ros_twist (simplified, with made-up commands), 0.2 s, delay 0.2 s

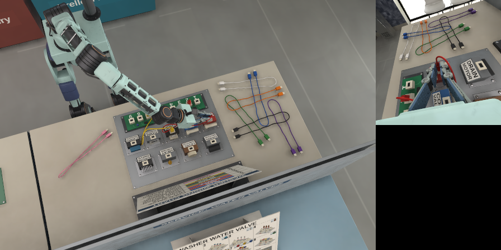R 593 496 83, 2 77 -64, 100 -2 0, 11. Base. Camera 1128 153 1550, -33 15 -93, 34 94 3

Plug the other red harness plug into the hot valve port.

twist: {linear: {x: 0.000, y: 0.000, z: -0.016}, angular: {x: 0.00, y: 0.00, z: 0.00}}
gripper: {position: 0.000}
cmd_vel: {linear: {x: 0.000, y: 0.000}, angular: {z: 0.00}}
